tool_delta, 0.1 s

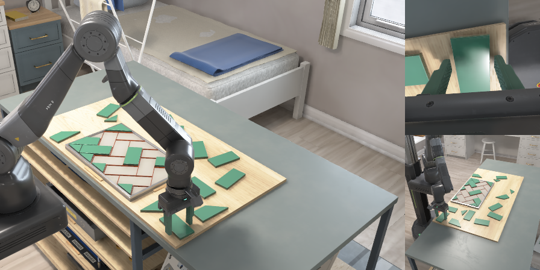R -37 941 1051, 0 100 0, -78 0 -63, 62. Base. Camera 970, 2 52 85, 100 -3 0

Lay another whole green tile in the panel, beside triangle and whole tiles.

R500500500500500500482 B500500500
